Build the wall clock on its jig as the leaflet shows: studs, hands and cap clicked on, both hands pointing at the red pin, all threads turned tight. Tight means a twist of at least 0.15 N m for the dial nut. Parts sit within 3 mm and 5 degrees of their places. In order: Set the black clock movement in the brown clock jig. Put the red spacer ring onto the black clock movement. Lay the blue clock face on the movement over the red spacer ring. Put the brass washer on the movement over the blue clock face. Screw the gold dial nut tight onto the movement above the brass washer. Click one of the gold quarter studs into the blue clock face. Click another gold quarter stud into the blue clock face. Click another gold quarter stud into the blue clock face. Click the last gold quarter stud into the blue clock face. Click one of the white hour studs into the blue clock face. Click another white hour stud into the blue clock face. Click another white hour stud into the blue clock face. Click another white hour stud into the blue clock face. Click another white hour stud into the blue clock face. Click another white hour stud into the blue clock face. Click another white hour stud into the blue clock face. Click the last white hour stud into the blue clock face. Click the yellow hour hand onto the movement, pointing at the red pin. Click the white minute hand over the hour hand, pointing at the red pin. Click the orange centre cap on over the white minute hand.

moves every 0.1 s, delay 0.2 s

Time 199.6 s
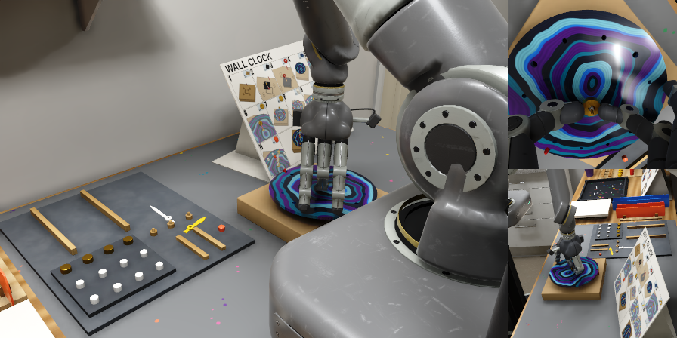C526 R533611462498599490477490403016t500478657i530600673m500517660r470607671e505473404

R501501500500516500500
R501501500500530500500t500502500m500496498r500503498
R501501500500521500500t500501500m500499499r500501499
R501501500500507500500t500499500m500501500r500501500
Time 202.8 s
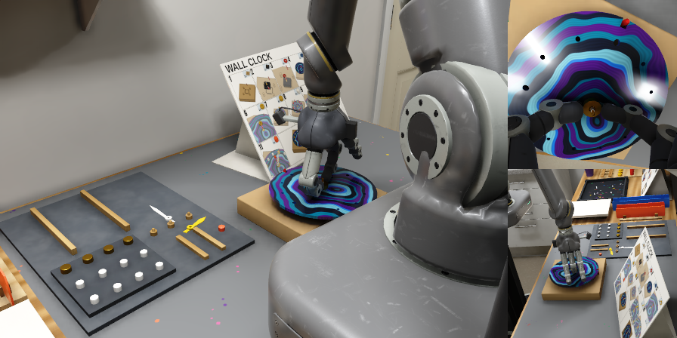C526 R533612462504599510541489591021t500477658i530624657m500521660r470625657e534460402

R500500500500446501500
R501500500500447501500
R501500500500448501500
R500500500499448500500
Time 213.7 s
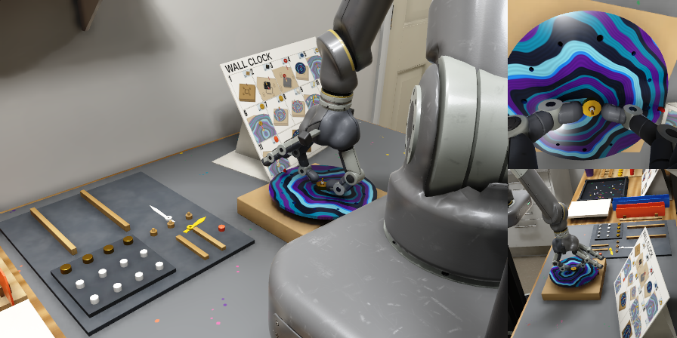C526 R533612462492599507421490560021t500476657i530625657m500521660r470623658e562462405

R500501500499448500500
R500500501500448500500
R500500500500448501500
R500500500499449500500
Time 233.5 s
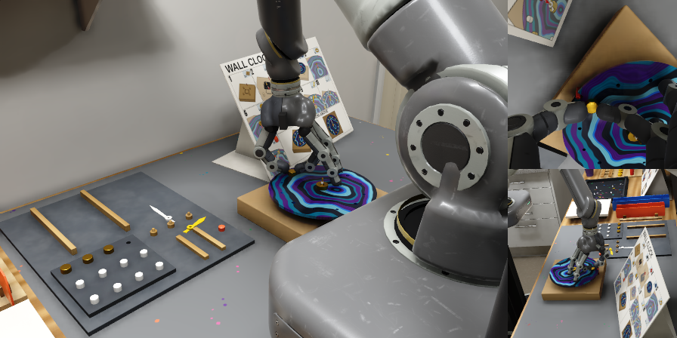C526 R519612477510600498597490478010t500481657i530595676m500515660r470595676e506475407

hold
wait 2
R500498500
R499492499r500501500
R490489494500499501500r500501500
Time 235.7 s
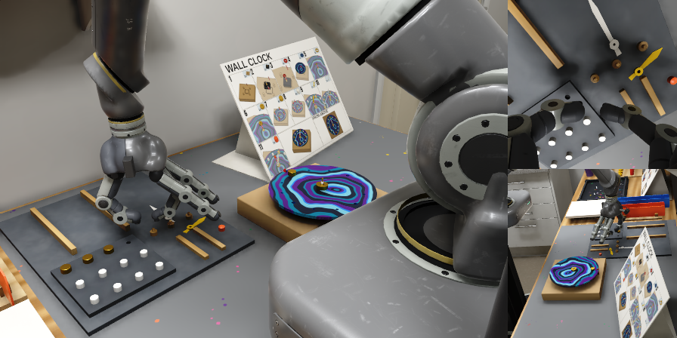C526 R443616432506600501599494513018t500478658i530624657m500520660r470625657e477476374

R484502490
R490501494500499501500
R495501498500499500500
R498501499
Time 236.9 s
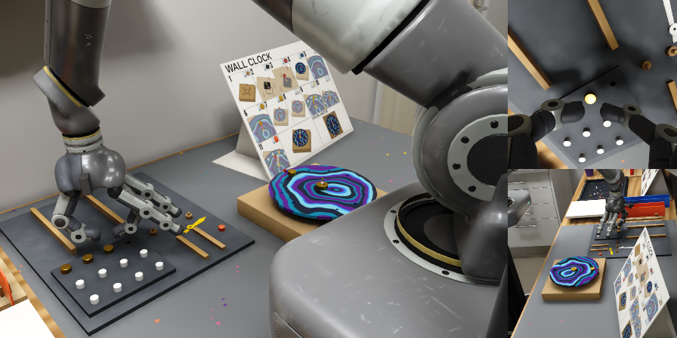C526 R433619425506600501598494518018t500478658i530624657m500520660r470625657e473480371

R500511500
R500507500
hold
hold
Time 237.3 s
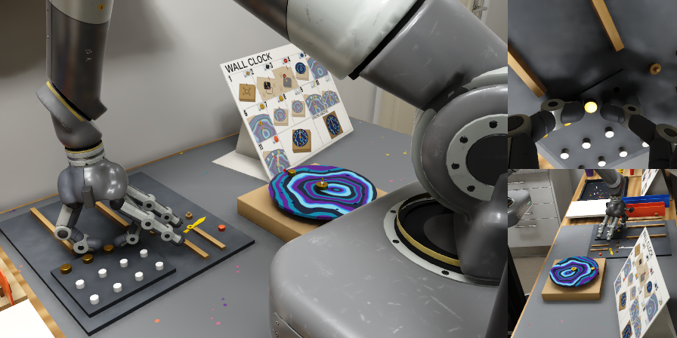C526 R433624425506600501598494518018t500478658i530624657m500520660r470625657e472482372

Rt500504500m500495500
Rt500505500
Rm500495500
Rt500504500m500494500
Rt500500499m500497498r500499501
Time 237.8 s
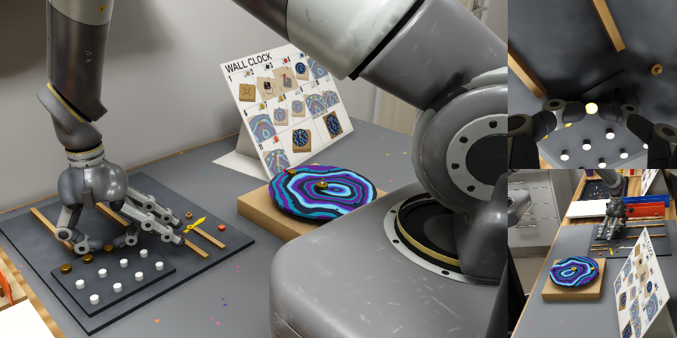C526 R433624425505600501598494518012t500481658i530624657m500517660r470625657e471483372

Rt500502498i500495504m500495497r500495504
Ri500493506m500495496r500493506
Rt500504498i500492506m500494498r500493506
Ri500492506m500494497r500492506
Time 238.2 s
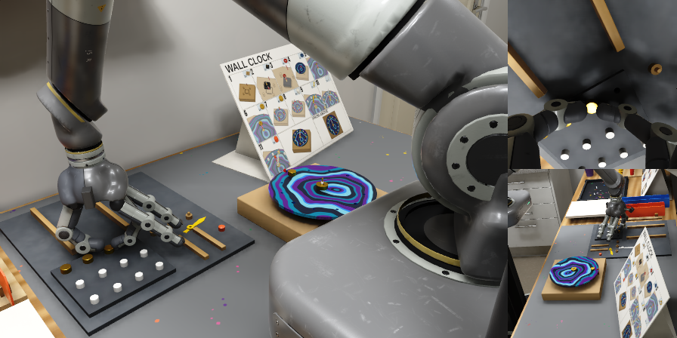C526 R433624425505600501598494518010t500482658i530622659m500515660r470622659e472483372

Ri500492506r500492506
Ri500492505r500492506
Ri500492505r500492505
Ri500492505r500492505
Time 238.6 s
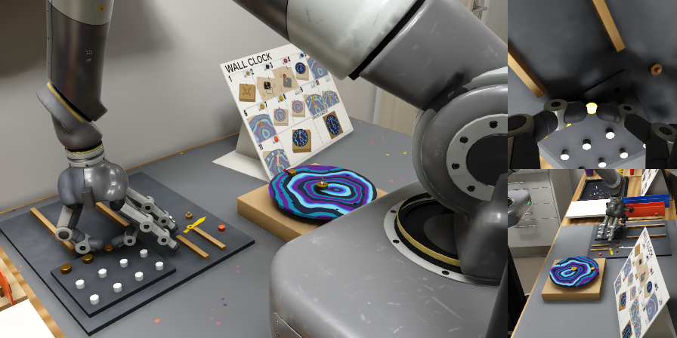C526 R433624425505600501598495518010t500482658i530612667m500515660r470613667e472483372

R500500500i500492505r500493504
R500498500i500492504r500493504
R500496500i500492504
R501491500
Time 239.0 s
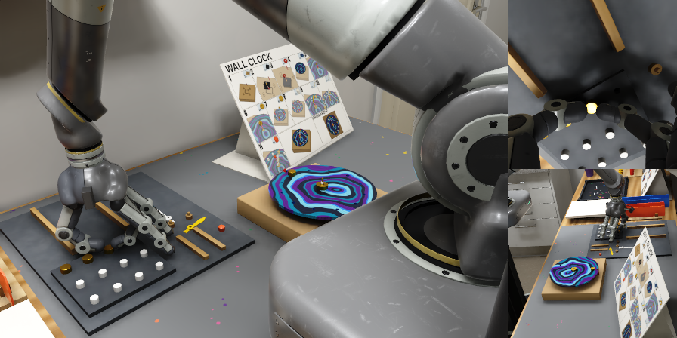C526 R433624425505600501598495518010t500482658i530603672m500515660r470605672e472483372

R504485501i500496502r500497501
R517480504500497500500
R532478508500494500500r500497501
R547481513500491500500r500497501
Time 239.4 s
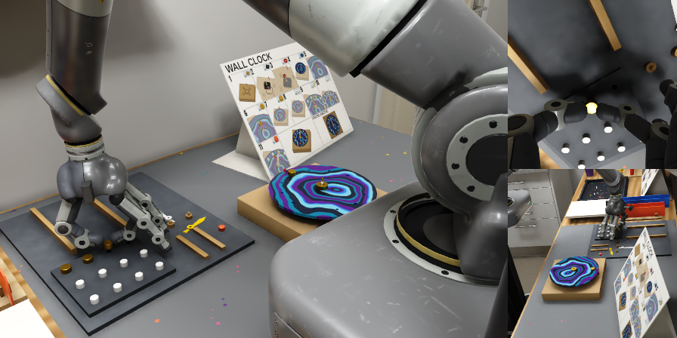C526 R434619426505600501598495519010t500482658i530595676m500515660r470598675e475478371

R556487515499489500500
R560492516499489499500
R561493516500489499500
R561494516500489500500
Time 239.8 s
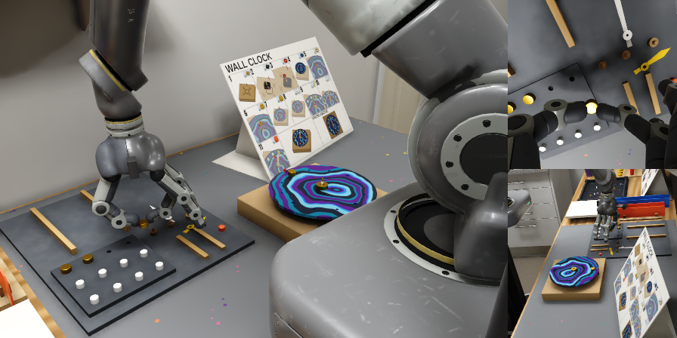C526 R452612430504600502595495531010t500482658i530595676m500515660r470595676e484469375

R561494516500489500500
R561494517500489499500
R560494516500489499500
R559494515499490499500
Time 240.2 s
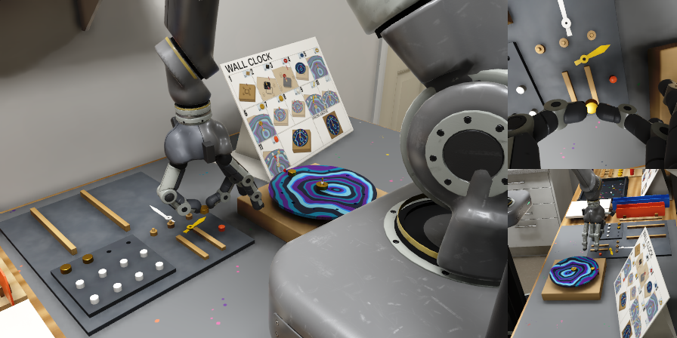C526 R479609437504600503588495547010t500482658i530595676m500515660r470595676e499461382

R557494515500490499500
R547495513500492499500
R536497509500494499500e524496509
R524498507500495499500e518497506
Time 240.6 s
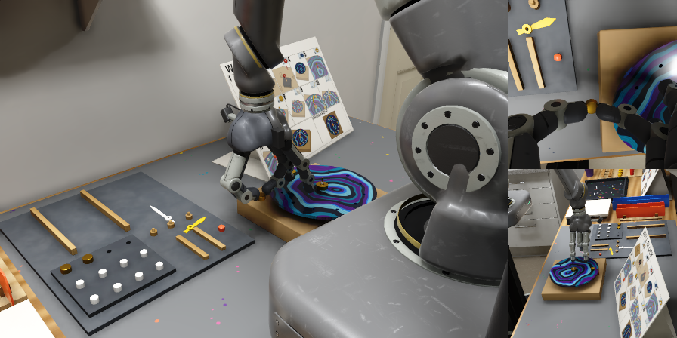C526 R508606445504600503578495562010t500482658i530595676m500515660r470595676e516455388

R516498504e509499503
R508499502500499500500e504499501
R504500501e501500501
R502500501
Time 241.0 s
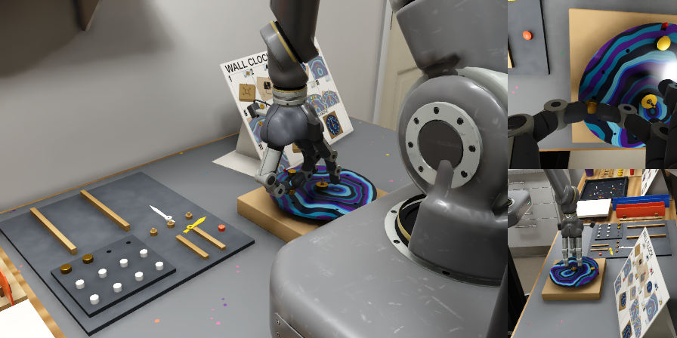C526 R517606447504600503575495566010t500482658i530595676m500515660r470595676e522454390

hold
hold
R499505499t500505497m500493497
R499510499
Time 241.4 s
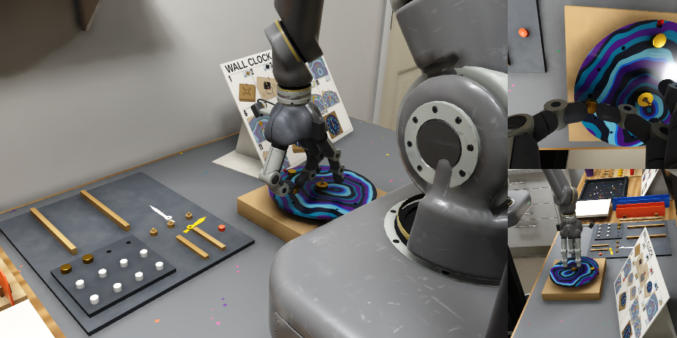C526 R518605448504600504574495567010t500482658i530595676m500515660r470595676e522454390

R500511500t500506497m500492497
R500508500m500492496
R500505500
R500504500
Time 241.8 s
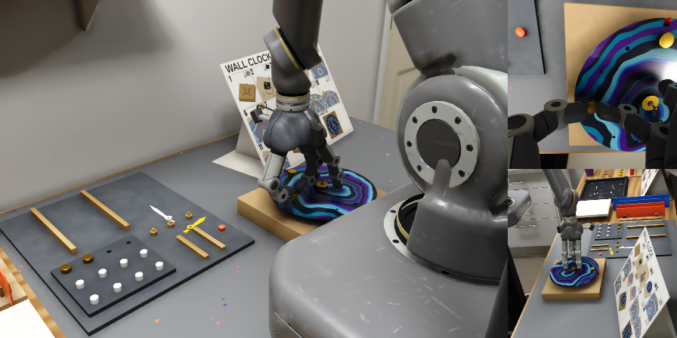C526 R518609448504600503574495567010t500482658i530595676m500515661r470595676e521457393

R500504500
R500504500501499499500
R499506499502499498500
R499508499503500497500
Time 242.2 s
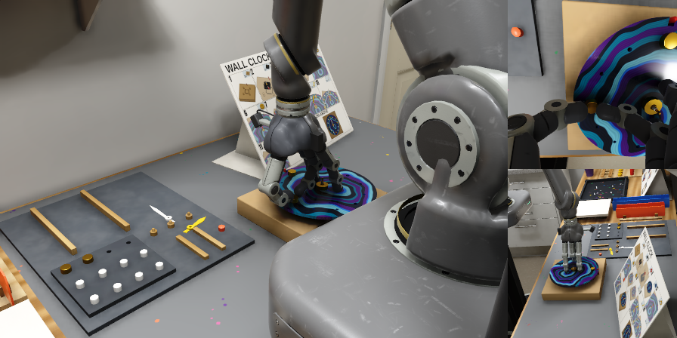C526 R518611448504600504574494567010t500482658i530595676m500515661r470595676e520457394

R500510499502500497500
R500512500501500498500
R501511500
hold
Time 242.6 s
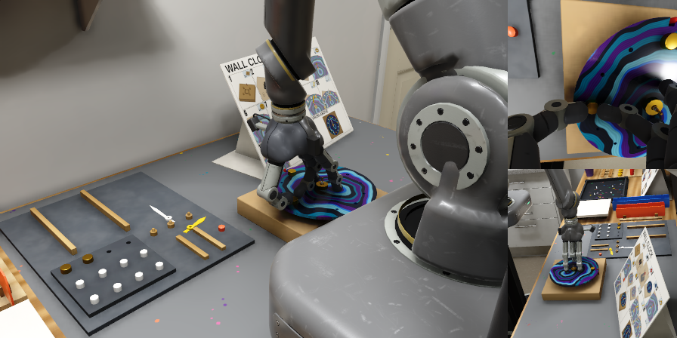C526 R517612447509599508574488566010t500482657i530596676m500516660r470596676e515458393

R501506500498500501500
R501502500497500502500
R501500500497500503500
R501500500
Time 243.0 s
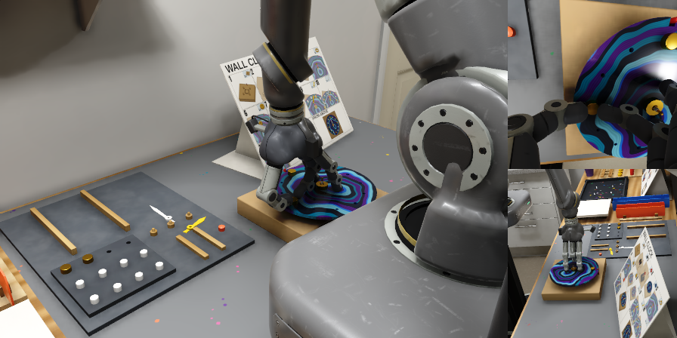C526 R517612447509599509574487566011t500482657i530596676m500516659r470596675e514458392

R501500500
R500500500499500501500
hold
hold
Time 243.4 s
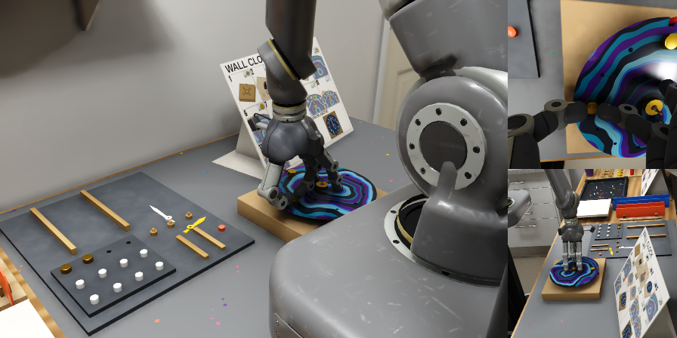C526 R518612448507599507574490567010t500482658i530595676m500515660r470596676e517458393

Rt500503499m500495498
Rt500500499i500501500m500500499r500501500
Rt500498500i500501500m500502500r500501500
Rt500497500i500499500m500503500r500499500
Rt500496500i500499500m500504500r500499500
hold
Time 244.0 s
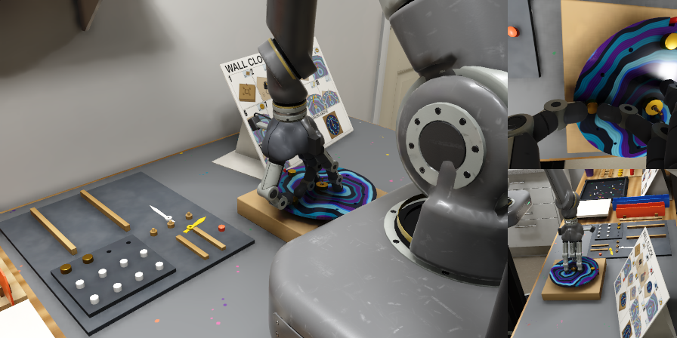C526 R518612448507600507574491567013t500481658i530596676m500517660r470597675e517458393

hold
hold
R500498500r500499501
R499492499499499500500i500499501
R490489496499496500500i500503499r500503499
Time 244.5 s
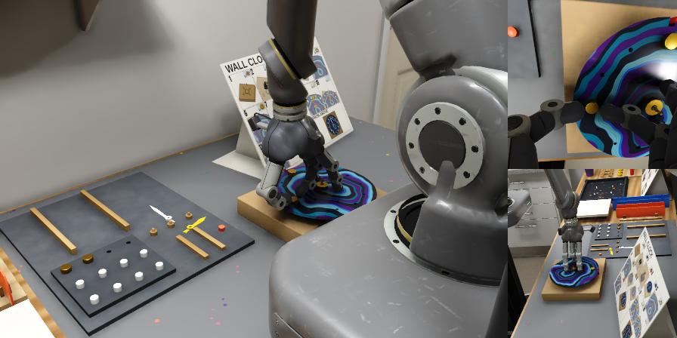C526 R518612448507600506574491567018t500478658i530596675m500520660r470596675e518458393

R474491492500491501500i500515492r500516491
R459496487500486501500i500517490r500517490
R449501484499483500500i500516490r500516490
R444505483499481500500i500514490r500514489
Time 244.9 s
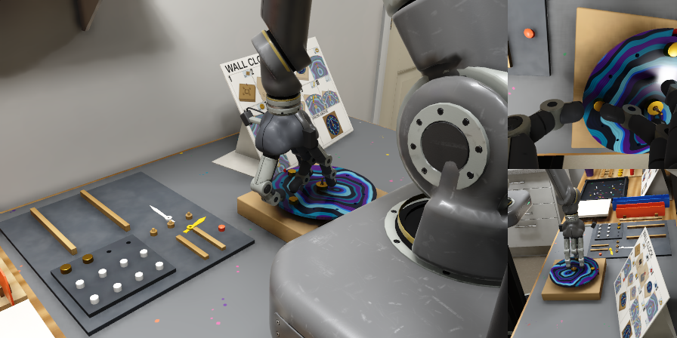C526 R512608446506600506569492572019t500478658i530601674m500520660r470601673e517456389

R443507482499481500500i500511491r500511492
R443507482500480501500i500508494r500507494
R443507481499480501500r500504497
R444506482499481500500i500502498
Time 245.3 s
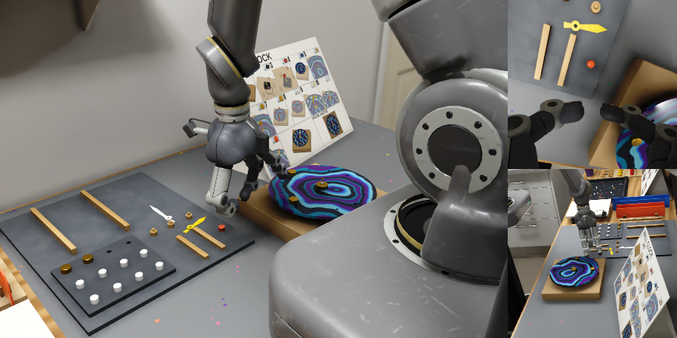C526 R489610439504600507547492588019t500478658i530620661m500520660r470621660e508457385

R444507483499481501500
R443507482500481501500
R444506483500481501500
R444506482499481501500
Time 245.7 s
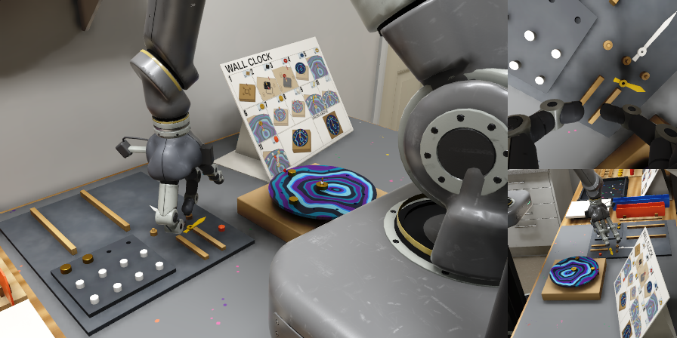C526 R463613431502600506519494598019t500478658i530624657m500520660r470625657e498462383

R447506483499482501500
R454506485500484500500
R464504488500487500500
R474503492500491501500
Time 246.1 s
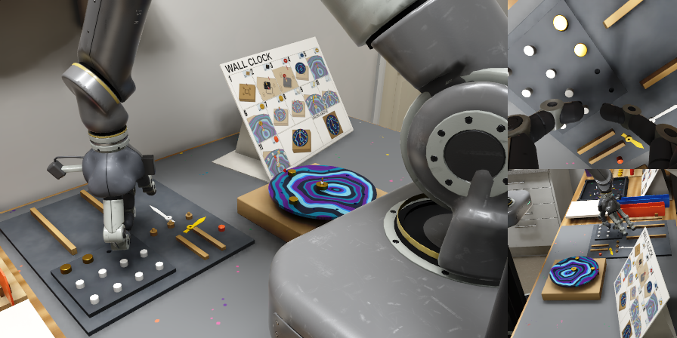C526 R439616423500600505490495599019t500478658i530624657m500520660r470625657e488469381

R484502496500495501500
R490501497500497501500
R494500498
R498500499500499500500
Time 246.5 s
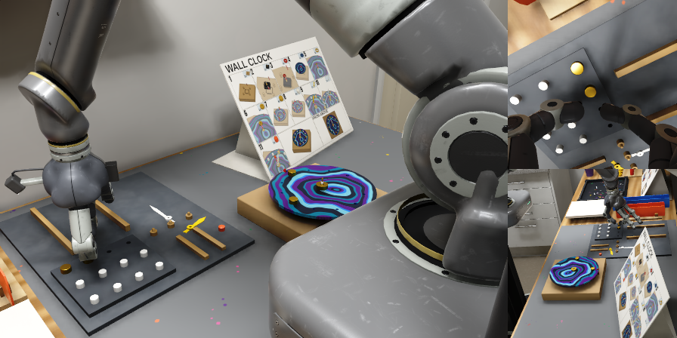C526 R427617419499600505475495597019t500478658i530624657m500520660r470625657e483474381

R500500500
hold
hold
hold
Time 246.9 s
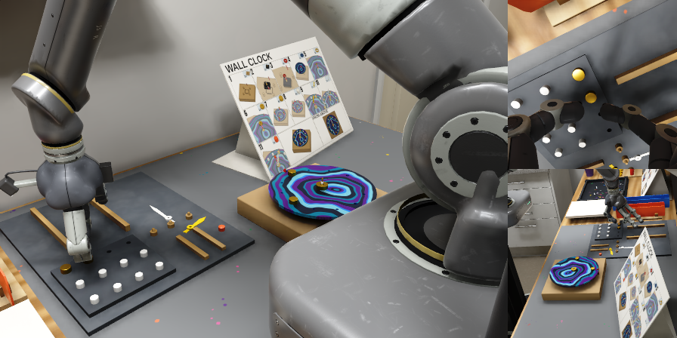C526 R425617419499600505473495596019t500478658i530624657m500520660r470625657e482475380

R501506500
R500512500
R500514500
R500512500
R500509500
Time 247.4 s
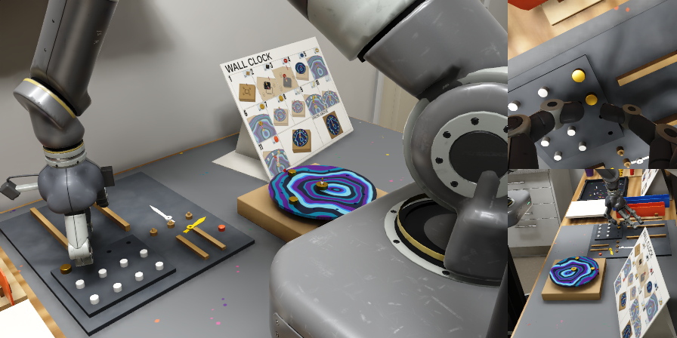C526 R425621419499600505473495596019t500478658i530624657m500520660r470625657e480477381

R500505500
hold
hold
Rt500504500m500496500
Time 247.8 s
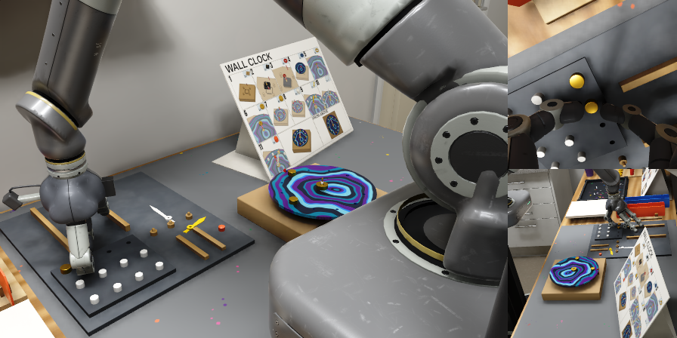C526 R425624419499600505473495596019t500478658i530624657m500520660r470625657e479479382

Rt500505500m500495500
Rt500505500m500495500
Rt500504500m500495500
Rt500499499m500499499
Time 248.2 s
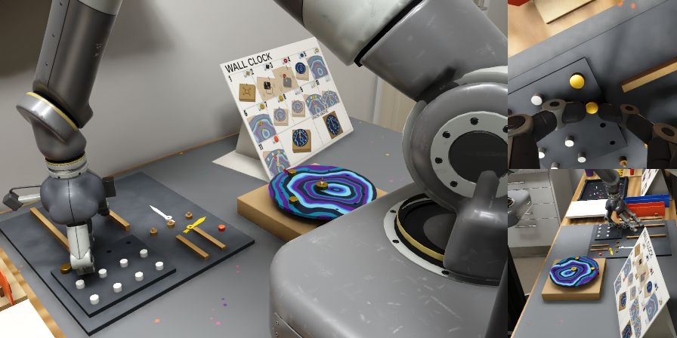C526 R425624419499600505473495596011t500482658i530624657m500516661r470625657e479479382

Rt500501498i500497503m500496497r500498501
Ri500494505m500495497r500494505
Rt500503498i500493506r500493506
Ri500492506m500495498r500492506
Ri500492506r500492506
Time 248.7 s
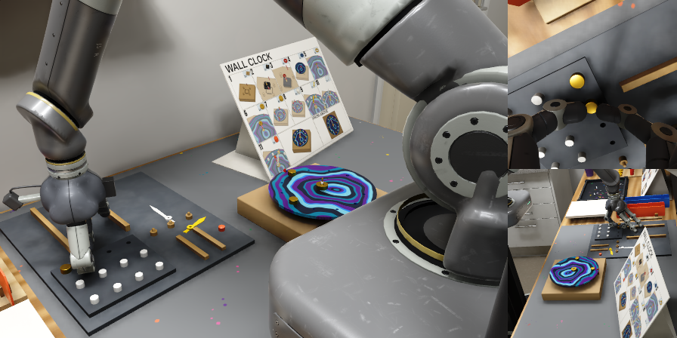C526 R425624419499600505473495596010t500481658i530622659m500515660r470622659e479479382

Ri500492506r500492506
Ri500492505r500492505
Ri500492505r500492505
R500499500i500492505r500492505
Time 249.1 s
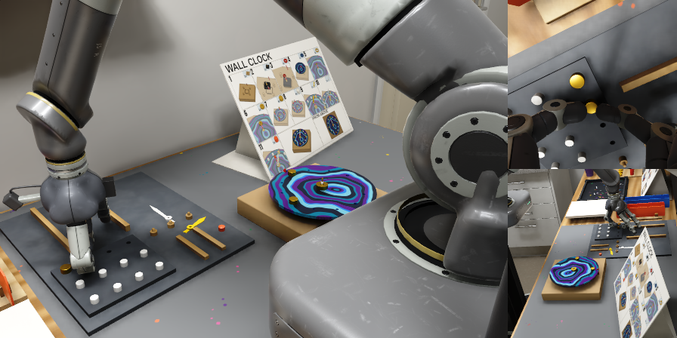C526 R425624419499600505473495596010t500481658i530611667m500514660r470611668e479479382

R500497500i500492505r500492504
R500495500t500504498i500491504e505497504
R501491500e507494503
R504486502i500495502r500495502e508490499
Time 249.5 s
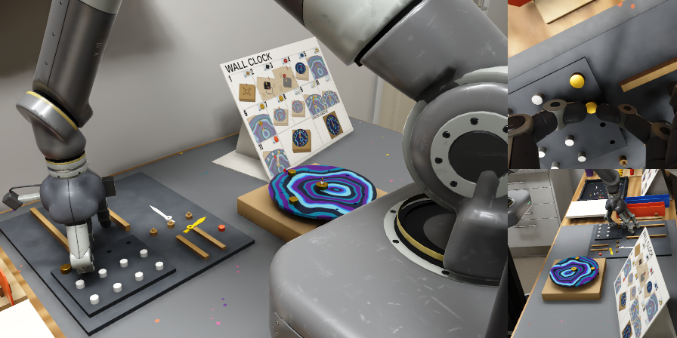C526 R425623419499600505473495596010t500481658i530601673m500514660r470601674e480478383

R516481504500498500500e515483499
R530479507499496500500e524477502
R545483511499495500500e530475506
R556489513500495500500e534477509
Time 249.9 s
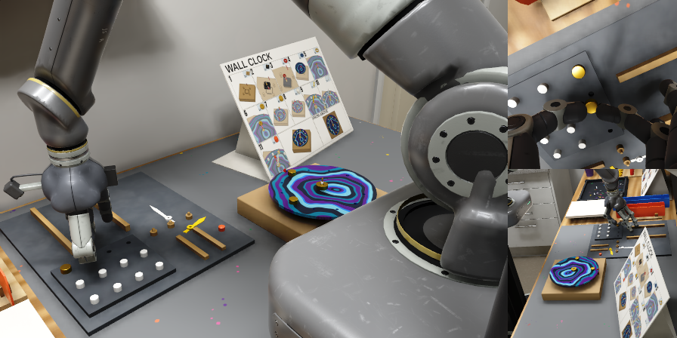C526 R428618419499600506472494596010t500481658i530595676m500514660r470596676e484474382

R560493514500494500500e535479510
R560495513499493499500e534482510
R560496513499493499500e534485511
R560496514500494499500e536487510
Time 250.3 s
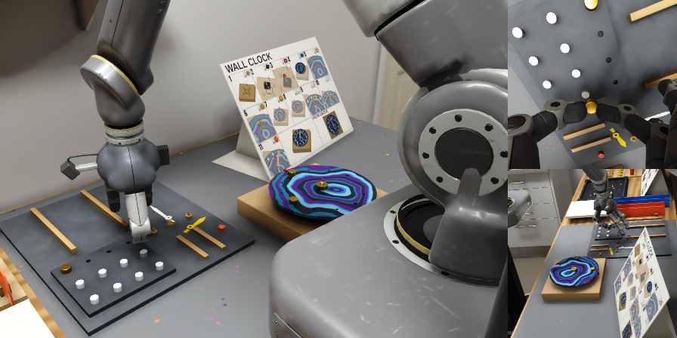C526 R451612425497600505464494593010t500481658i530595676m500514660r470595676e499463385

R560496514500494500500e536488509
R560496514500494500500e536490508
R560496514500494499500
R560496514499494499500
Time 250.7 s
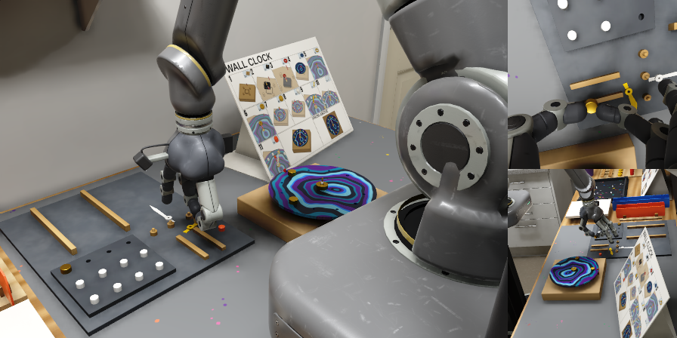C526 R480610431497600505454494588010t500481658i530595676m500515660r470595676e519456390

R560496514499494499500
R560496514500494500500
R560496513500494500500
R559496513500494499500
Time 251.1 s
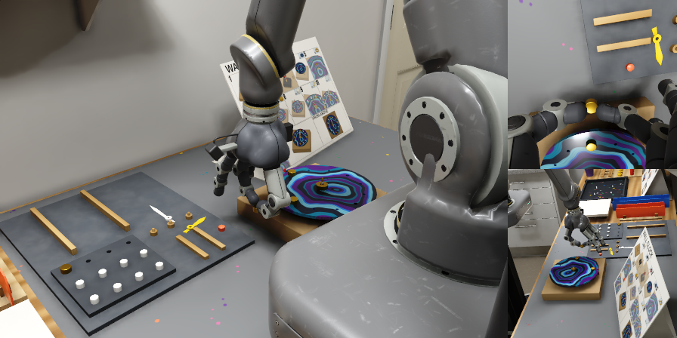C526 R507608437497600504445495583010t500481658i530595676m500515660r470595676e536453393

R558496514500494499500
R554497513500494499500
R545497510500495499500
R534498507500496500500
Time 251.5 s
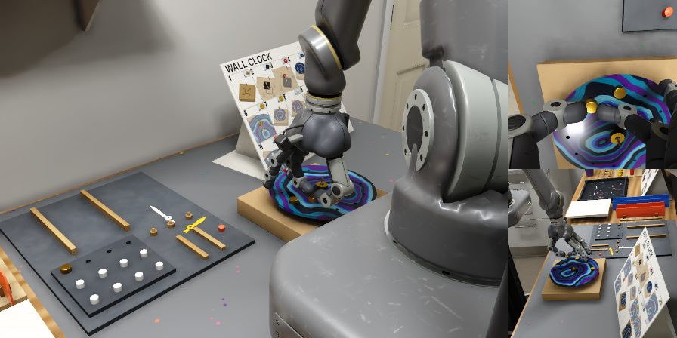C526 R529607442496600504438494578010t500481658i530595676m500515660r470595676e548452393

R523498505
R515499503500499499500
R508499502
R503500501
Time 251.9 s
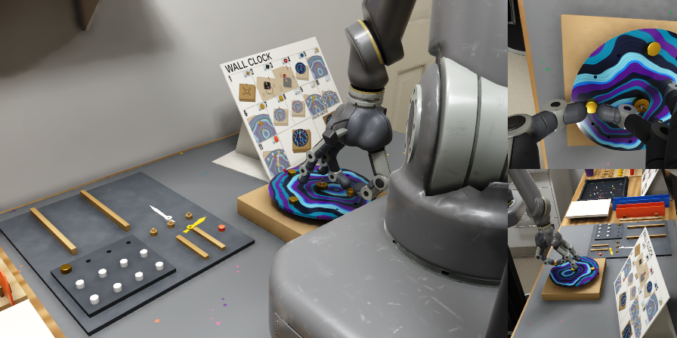C526 R546606446496600504434494574010t500481658i530595676m500515660r470595676e558452392

hold
hold
hold
R500505500t500505498m500493497
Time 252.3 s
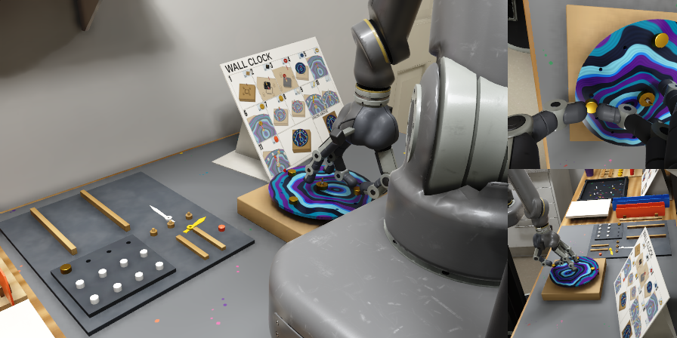C526 R548606446497600504433495574010t500481658i530595676m500515660r470595676e558452392

R500510501
R499510501m500492497
R500508500m500492496
R500505499
